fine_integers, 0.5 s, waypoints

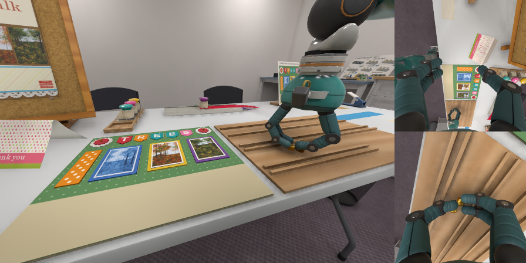R 376 -288 779, 0 1 -100, 86 50 0, 5, tips 0 -13 130, 12 9 131, -12 9 131. L 399 294 1045, 1 0 -100, 100 0 1, 67, tips 0 43 146, 12 -41 146, -12 -41 146. Base. Head -14 24. Camera 183 -23 928, 89 -23 -41, -25 -97 0
37593,-28764,77855,-15634,-27155,-156,459,0,-1268,12955,1151,905,13081,-1152,897,13052,39885,29440,104461,22219,22177,75,6695,0,4274,14570,1151,-4134,14626,-1151,-4128,14639,0,0,0,-2495,4192

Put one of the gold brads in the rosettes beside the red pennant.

40111,-21941,84030,-17044,-26351,-98,235,0,-1159,12891,1152,808,13034,-1151,810,12991,39874,29448,104464,22217,22176,76,6751,0,4309,14564,1151,-4168,14628,-1151,-4163,14641,4,-5,0,-2490,4190
